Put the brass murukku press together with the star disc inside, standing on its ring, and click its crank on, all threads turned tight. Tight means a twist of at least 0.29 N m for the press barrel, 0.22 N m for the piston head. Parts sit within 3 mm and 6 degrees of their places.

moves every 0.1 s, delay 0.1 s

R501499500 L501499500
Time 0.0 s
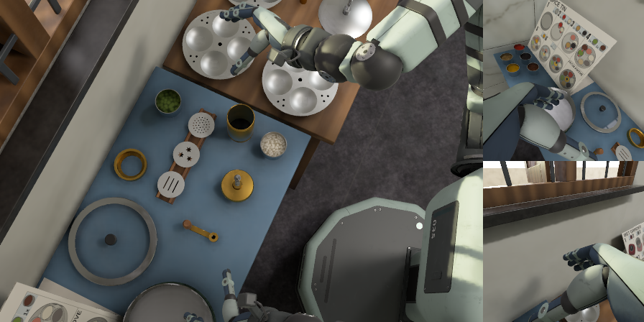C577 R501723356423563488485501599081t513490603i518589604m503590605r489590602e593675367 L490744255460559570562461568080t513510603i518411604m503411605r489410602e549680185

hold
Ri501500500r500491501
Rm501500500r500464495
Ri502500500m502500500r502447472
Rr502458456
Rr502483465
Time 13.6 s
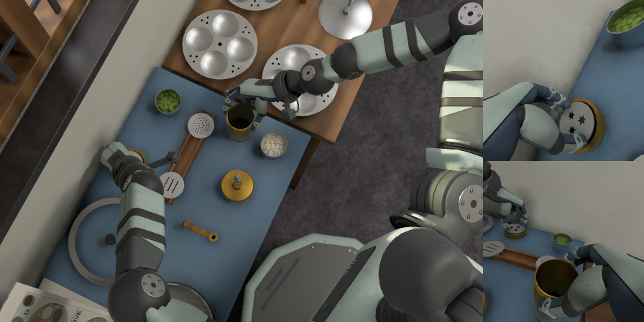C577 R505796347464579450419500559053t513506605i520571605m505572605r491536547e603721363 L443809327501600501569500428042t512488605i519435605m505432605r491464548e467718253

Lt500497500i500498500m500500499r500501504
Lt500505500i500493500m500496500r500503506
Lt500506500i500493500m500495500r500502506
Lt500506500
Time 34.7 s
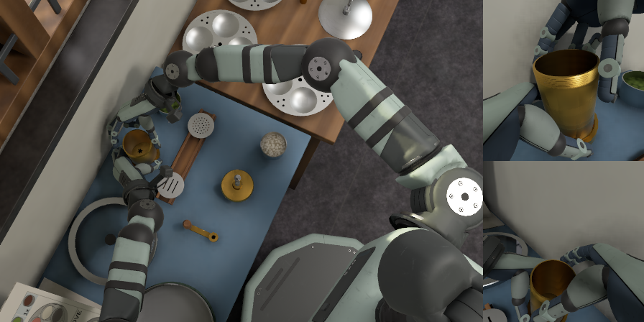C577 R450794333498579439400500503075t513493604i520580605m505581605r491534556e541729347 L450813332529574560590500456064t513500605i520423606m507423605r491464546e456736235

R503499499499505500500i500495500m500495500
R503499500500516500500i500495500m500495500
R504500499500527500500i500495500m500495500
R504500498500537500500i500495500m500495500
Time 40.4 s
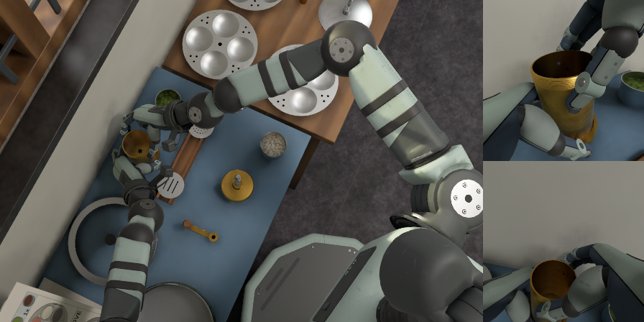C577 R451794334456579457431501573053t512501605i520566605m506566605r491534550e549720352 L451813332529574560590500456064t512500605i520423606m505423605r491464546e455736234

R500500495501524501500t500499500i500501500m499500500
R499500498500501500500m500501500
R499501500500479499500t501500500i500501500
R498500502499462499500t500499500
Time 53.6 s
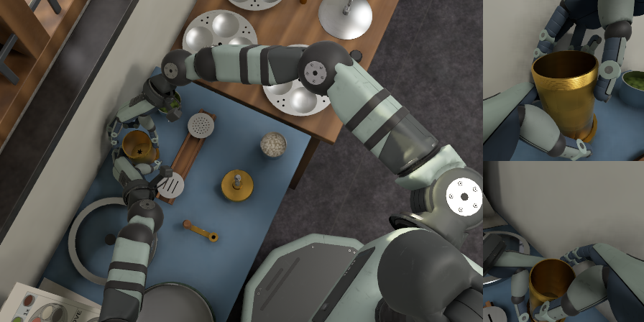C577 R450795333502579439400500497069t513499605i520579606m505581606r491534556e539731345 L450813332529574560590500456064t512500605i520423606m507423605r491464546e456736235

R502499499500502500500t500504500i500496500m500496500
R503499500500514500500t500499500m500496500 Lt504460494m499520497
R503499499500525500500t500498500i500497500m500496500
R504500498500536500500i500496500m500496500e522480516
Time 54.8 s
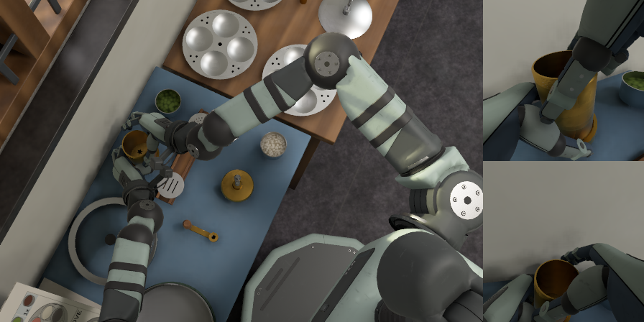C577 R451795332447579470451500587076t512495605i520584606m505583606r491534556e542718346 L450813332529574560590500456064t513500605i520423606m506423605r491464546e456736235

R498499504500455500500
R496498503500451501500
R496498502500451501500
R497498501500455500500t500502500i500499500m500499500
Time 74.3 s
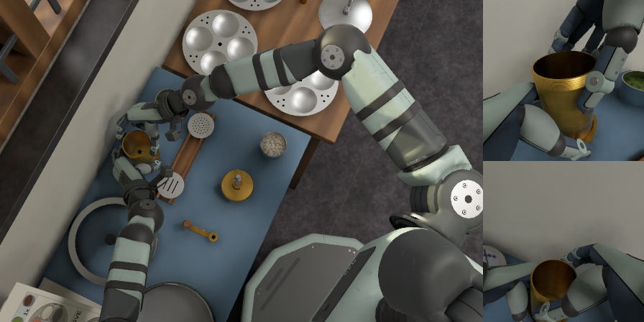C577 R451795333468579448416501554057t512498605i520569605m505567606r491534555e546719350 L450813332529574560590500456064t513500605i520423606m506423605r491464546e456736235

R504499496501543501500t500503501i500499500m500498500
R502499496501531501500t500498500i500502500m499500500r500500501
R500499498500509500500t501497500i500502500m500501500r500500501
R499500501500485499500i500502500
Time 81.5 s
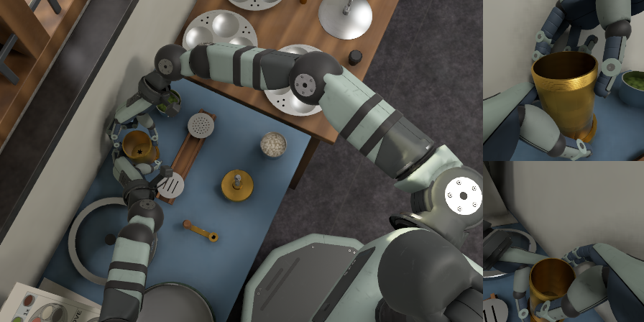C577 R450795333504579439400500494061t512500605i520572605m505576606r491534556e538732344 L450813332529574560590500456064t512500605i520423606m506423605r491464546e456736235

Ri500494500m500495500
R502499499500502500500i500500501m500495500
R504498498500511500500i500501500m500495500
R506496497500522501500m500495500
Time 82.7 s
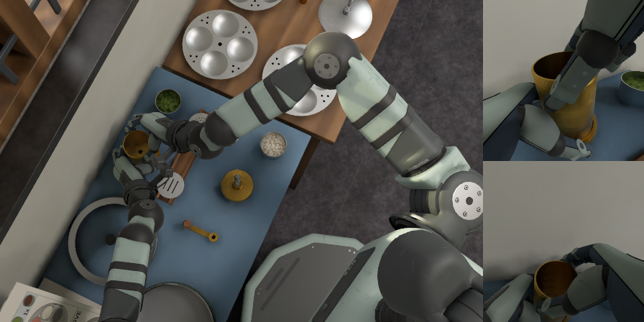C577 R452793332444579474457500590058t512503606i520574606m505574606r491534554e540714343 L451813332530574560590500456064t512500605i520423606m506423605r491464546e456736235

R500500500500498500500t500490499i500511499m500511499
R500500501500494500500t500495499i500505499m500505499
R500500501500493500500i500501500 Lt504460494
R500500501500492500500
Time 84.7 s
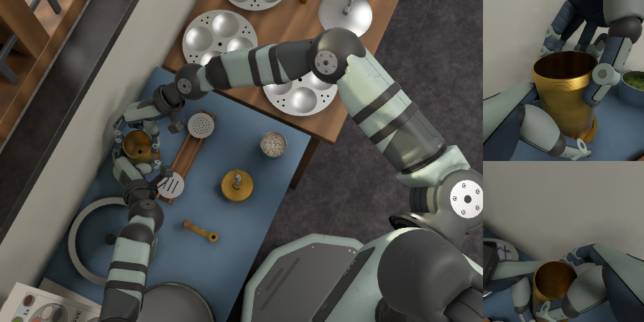C577 R451794332478579442407500536057t512501604i520569605m505571606r491534555e545720349 L451813332529574560590500456064t513500605i520423606m506423605r491464546e456736235

R506500497501551499500t501518499i499493499m500492498
R505499496501545500500t500505500i500497500m500497500r500500499
R503499496501534501500t500496500i500500501m500500501r500500501
R502499498501519501500m500500501
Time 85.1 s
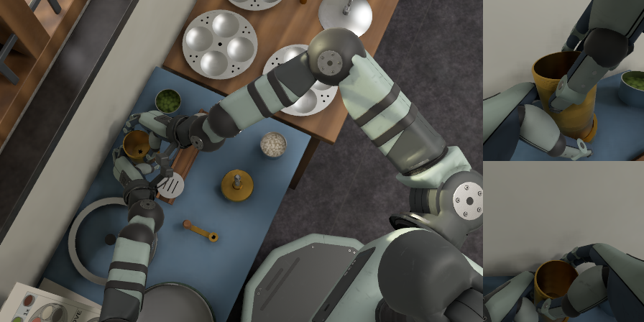C577 R452794332447579469449500586055t512504605i521571605m506572606r491534554e543713346 L451813332529574560590500456064t513500605i520424606m507423605r491464546e456736235

R501499499500505500500t500496500i499500500m499500500
R500500500500492499500t500497500m500500499r500500501
R500500502500481499500t500497500i500502500m500502500
R499500502499467499500t500494500i500507500m500507500
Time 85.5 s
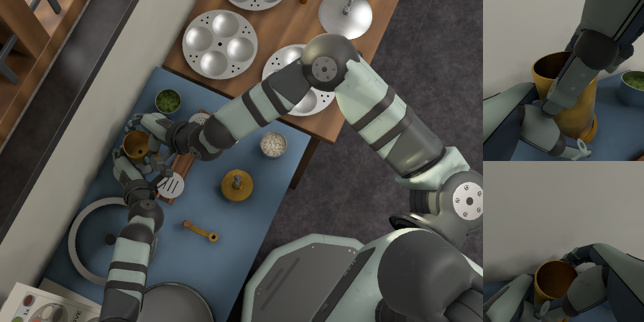C577 R452794332447579470451500587061t512499605i520572606m505573606r491534555e540713343 L451813332529574560590500456064t513500605i520423606m506423605r491464546e456736235

R497500503499454500500t500497500i500504500m500499500
R496498503500449501500t500504499i500498499m500496499
R496498502500451501500t500504500i500497500
R497499500500456500500t500503500i500497500m500495500
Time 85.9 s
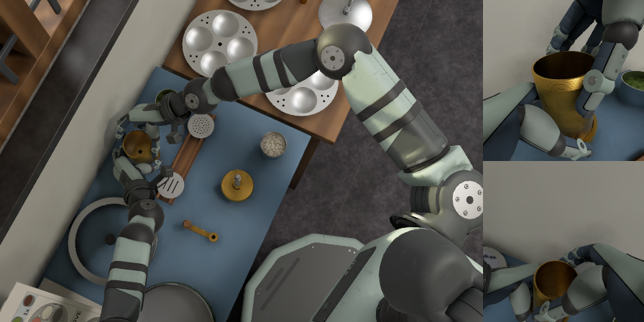C577 R451794333476579444408500539062t512498605i520574605m505573605r491534555e546716349 L451813332529574560590500456064t513500605i520423606m506423605r491464546e456736235

R498499500500465500500t500505500i500495500m500495500
R500499499500476500500t500504500i500496500m500495500
R502499498499490500500t500499500i500496500m500500499
R502499498499504500500t500502500i500499500m500498500
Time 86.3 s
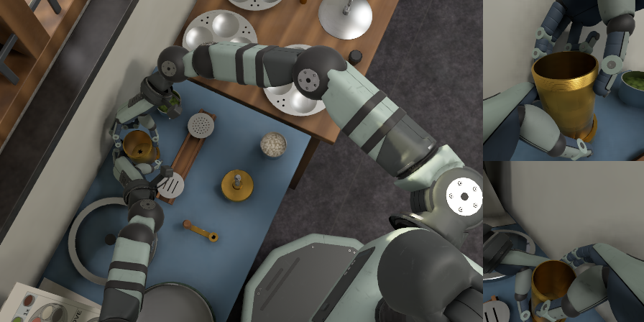C577 R451794333503579439400500495056t513501605i520571605m505570605r491534555e539728345 L451813332529574560590500456064t513500605i520424606m506423605r491464546e456736235

R503499499500515500500t500511500i500495499m500494499r500500499
R504499499500526500500t501520499i499491499m500490498r500500497e517476512
R505500499500537500500t502522499i499489499m500488497e521475513
R505500498500544500500t502523498i499488499m500487497r500500498e514476506
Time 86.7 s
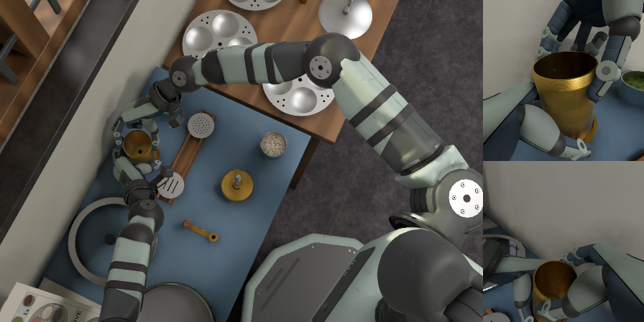C577 R451794333486579440403500523054t512503605i520569605m505569605r491534553e543722348 L451813332529574560590500456064t513500605i520423606m506423605r491464546e456736235

R505500497500549500500r500500498e501481496
R505500495500551500500t502517499i499491499m500490498e489487487
R504499495501543500500t501506501i499497500m500497500r500500501
R502499495501531500500t500499500i500501500m499500500
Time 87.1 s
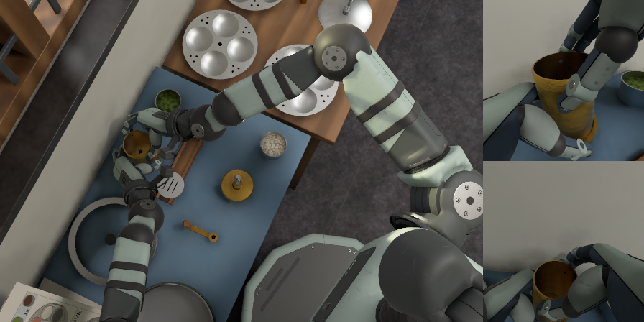C577 R452794333450579463441500581054t512503604i520569605m506570605r491534551e545714347 L451813332529574560590500456064t513500605i520424606m506423605r491464546e456736235

R501499497501516500500m500501500r500500501
R501499498500502500500t500499500i500501500
R500500500500489500500t500499500
R500501502499479500500t500497500i500502500m500502500
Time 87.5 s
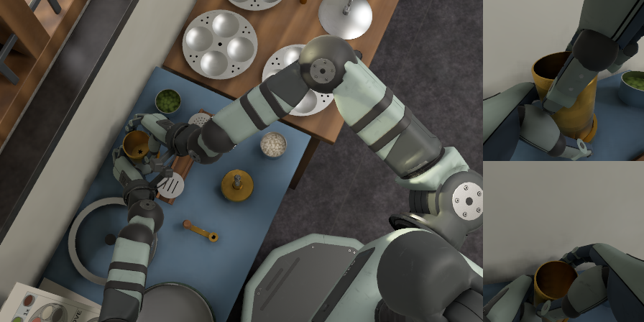C577 R452794332446579471452500588058t512501605i520572605m505572605r491534553e541713344 L451813332529574560590500456064t513500605i520424606m506423605r491464546e456736235

R498501502499465499500t501494500i500508500m500508500r500500501 Lt502460494
R496499502500453499500t501501500i500499500m500501500r500500503
R496498503500450501500t501505500i500496500m500500499
R497498502499451501500t500504500i500496500m500500499
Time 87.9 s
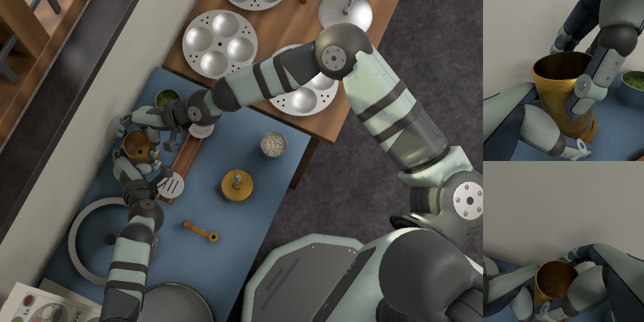C577 R451794332468579448415500552063t512499605i520574605m505576605r491534554e546714348 L451813332529574560590500456064t513500605i520424606m506423605r491464546e456736235

R498499501500458500500t500499500i500496500m500502500
R498499500500466500500t500499500i500495500
R499500499500479500500
R501500499500493500500t500506500i499498500m500496500
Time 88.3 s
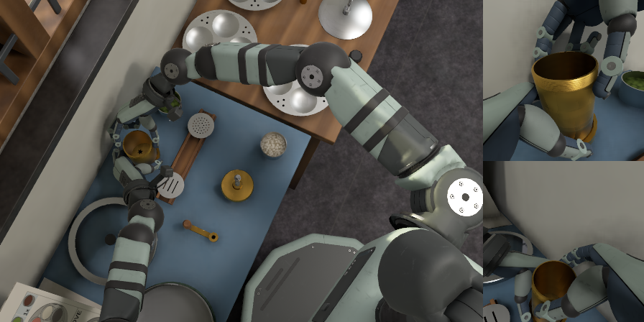C577 R451794333501579439400500498061t513500605i520570605m505577605r491534555e540727346 L451813332529574560590500456064t513500605i520424606m506423605r491464546e456736235

R503499498499507500500t500515501i499494500m500492500r500500498
R504499499499517500500t501522499i499490499m500489499
R503500499500528500500t502521499i499488499r500500497
R503500498500538500500t503521498i499485498m500492499e518474510
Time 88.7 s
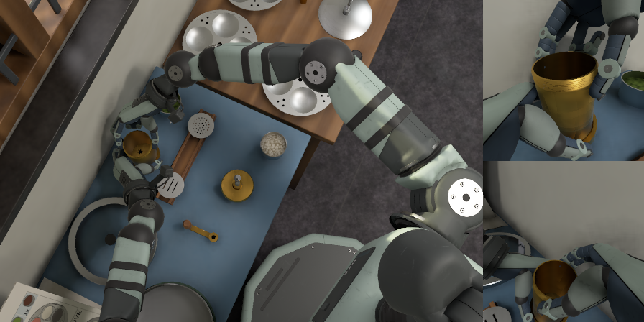C577 R451794333493579439401500512054t511504605i520570606m505571605r491534554e541725347 L451813332529574560590500456064t513500605i520424606m506423605r491464546e456736235

R504500497500545500500r500500498
R505501496501550500500r500500498
R504500495501550500500t502514499i499491499m500495499
R503500495501541500500t501504500i500498500m500499500r500500501
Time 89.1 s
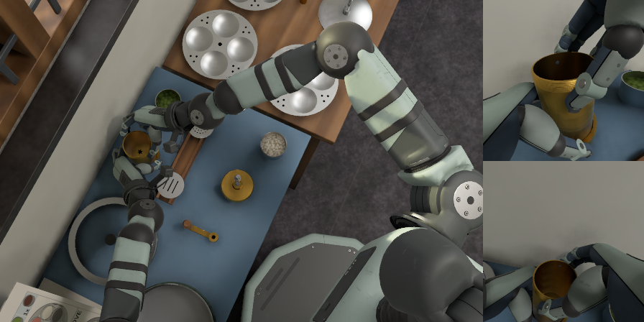C577 R452794333456579457431501572053t512504605i521570605m506570605r491534551e546714349 L451813332529574560590500456064t512500605i520424606m506423605r491464546e456736235

R501499496501528501500t500499500i500501500m500501500
R501499497500515501500
Rt500499500i500501500m500501500
hold
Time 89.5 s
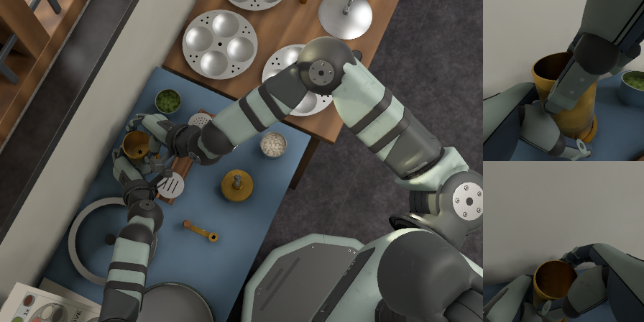C577 R452794332443578475460500592057t511502604i521572605m506572605r491534552e539713342 L450813332530574560590500456064t512500605i520424606m506423605r491464546e456736235

Rt500497501i500503500m500503500
Rt501493501i499511500m500510500r500500501
Rt501492500i499511500m500511500r500500502
R500500500m500507500r500500502
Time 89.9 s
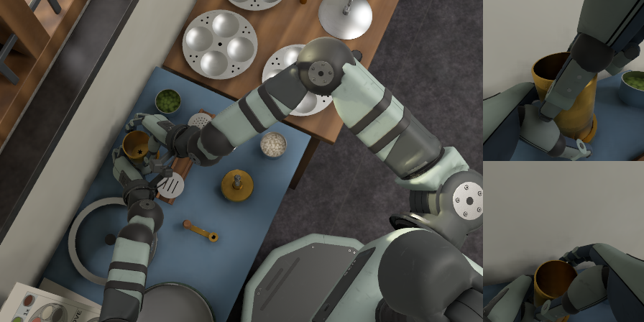C577 R452794332443579475460500592073t512496605i520582606m506581605r491534553e539713341 L450813332529574560590500456064t512500605i520424606m506423605r491464546e456736235

Rt501499500r500500502
Rt501501500
hold
hold
R501500500500489499500
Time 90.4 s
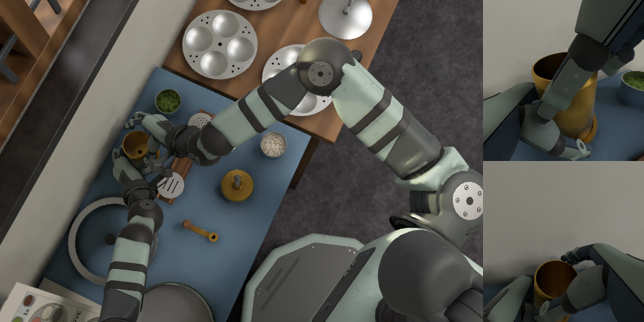C577 R452794332443579475460500592076t513495605i520584605m506584605r491534555e538713341 L450813332529574560590500456064t512500605i520424606m506423605r491464546e456736235

R501500501500476499500
R500500504500462500500 Lt504460494
R497499504499452500500e518514519
R496498504500449501500
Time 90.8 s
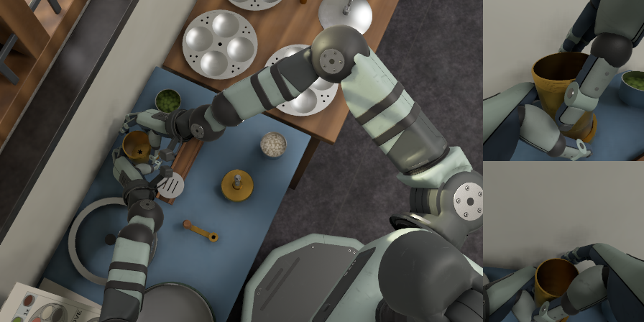C577 R452795332459579455427501568076t513495605i520584605m506584605r491534555e544713347 L450813332529574560590500456064t513500605i520423606m506423605r491464546e456736235

R496497503500451501500
R497497501500458501500t500503500i500496500m500496500
R498499500500466500500t500504500i500495500m500495500
R499499499500478500500t500504500i500496500m500495500
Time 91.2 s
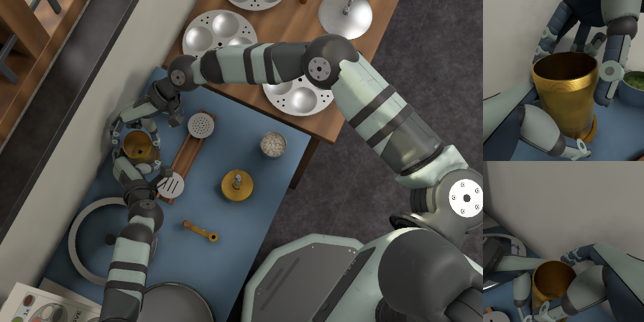C577 R451794333495579439400500508072t513497605i520581606m506581605r491534555e542723348 L450813332529574560590500456064t513500605i520423606m506423605r491464546e456736235

R501499498499491500500t500504500i500496500m500495500
R502499499t500504500i500496500m500495500
R502499500500500500500t500504500i500496500m500495500
Rt500504500i500496500m500495500
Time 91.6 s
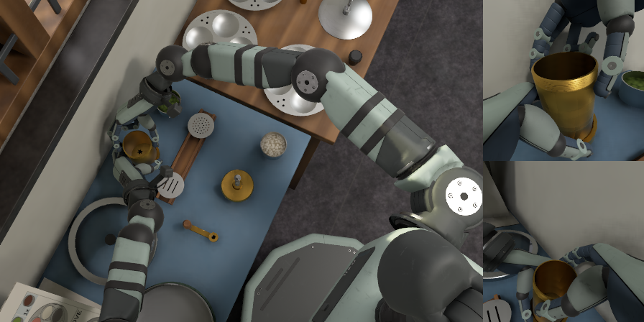C577 R451794333504579439400500494061t513502605i520576606m506575605r491534555e538730345 L450813332529574560590500456064t513500605i520423606m506423605r491464546e456736235

Rt500499500i500496500m500495500
Ri500496500m500495500
R501500499500507500500i500496500m499500500
R503500499500518500500i500496500m500501500
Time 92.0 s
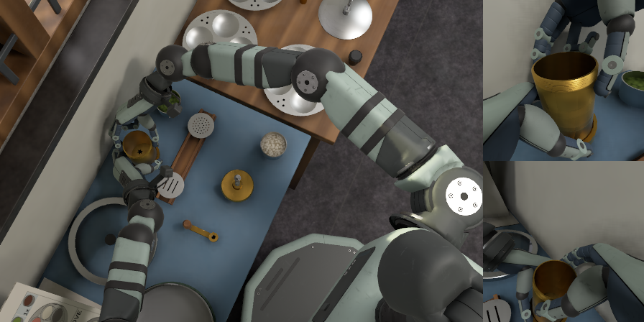C577 R451794333503579439400500495057t513501605i520572605m506571605r491534555e538730345 L450813332529574560590500456064t513500605i520424606m506423605r491464546e456736235

R505499500500530500500i500499500
R506500499500539500500t500508500i500497499m500495499
R506500498500546500500t501517500i499493500m500491499r500500498
R506501497501550500500t501522499i499489499m500488498
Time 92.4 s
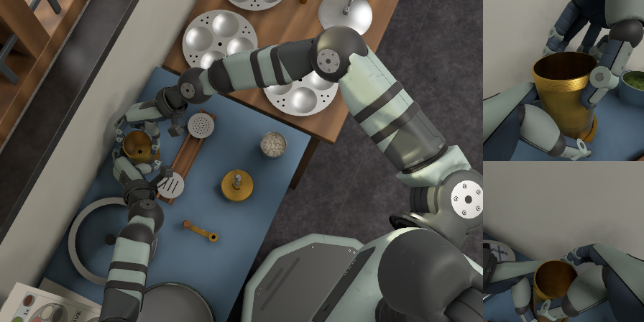C577 R451794332474579444409501542055t513503605i520571605m505571605r491534555e545718349 L450813332529574560590500456064t513500605i520423606m506423605r491464546e456736235

R506500496501549500500t501513500i499493500m500492499e487490486
R505500496501540500500t500502500i500499500m500499500r500500501
R503499496501528500500t500498500i500501500m500501500r500500502
Rt499498500
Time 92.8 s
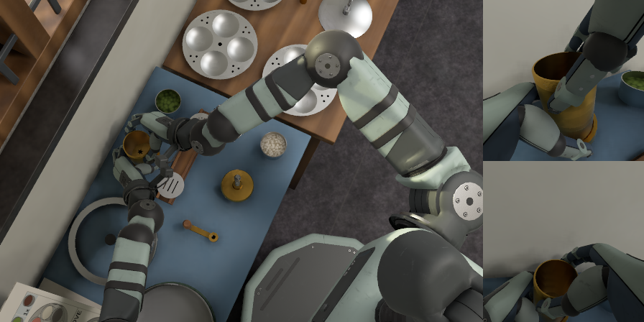C577 R452794332446579471453500588055t513504605i520572605m506572606r491534554e542713344 L451813332529574560590500456064t513500605i520424606m507423605r491464546e456736235

R501499499500499500500t499498500i500501500m500501500
R500500501500488500500t500498500
R499501502499476500500t500496500i500503500m500503500
R497501503499461499500t500492500i499509500m499509500
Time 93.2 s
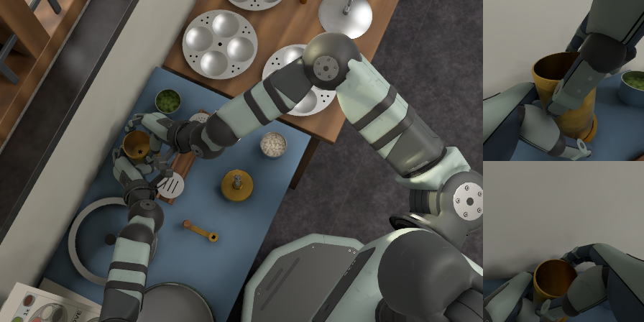C577 R452794332448579468447500585060t513502605i520574605m506574606r491534555e541712343 L451813332529574560590500456064t513500605i520423606m506423605r491464546e456736235

R496499503500452500500t500501500i499498500m499497500
R495498503500450501500t500503500i500496500m500496500
R495498502500452501500t500502499i500497499
R497499500500459500500t500501500i500497500m500496500
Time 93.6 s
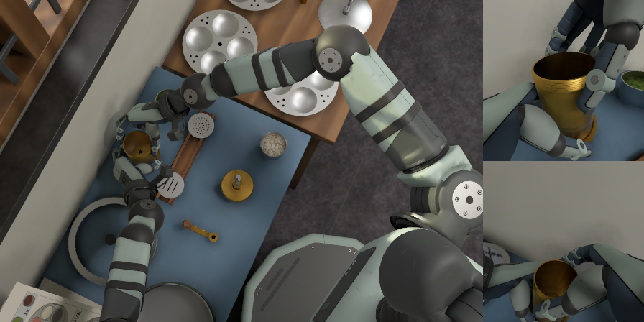C577 R451794333485579441403500524061t513500605i520574605m505574606r491534555e543720348 L451813332529574560590500456064t513500605i520424606m506423605r491464546e456736235

R498499500500469500500t500503500i500495500m500495500
R500499499499482500500t500504500m500495500
R502499499499496500500t500498500i500495500m500495500
R502499499500509500500t500501500i500499500m500498499
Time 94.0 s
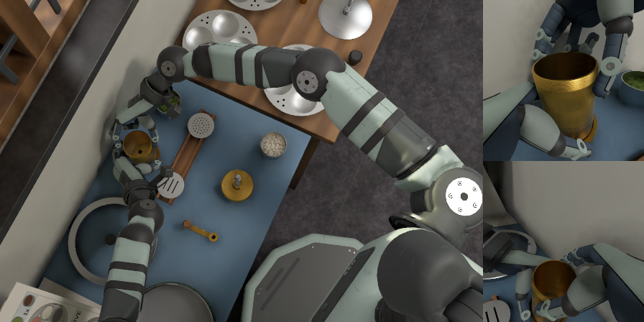C577 R451794333503579439400500496057t513501605i520570605m505570606r491534555e538729345 L451813332529574560590500456064t513500605i520424606m507423605r491464546e456736235

R503499499500519500500t500510501i500495500m500494499r500500499
R505500499500530500500t501519500i499491499m500491498r500500497
R506500499500540500500t501522499i499489499m500489498e518473510
R506500497500546500500m499488498r500500498
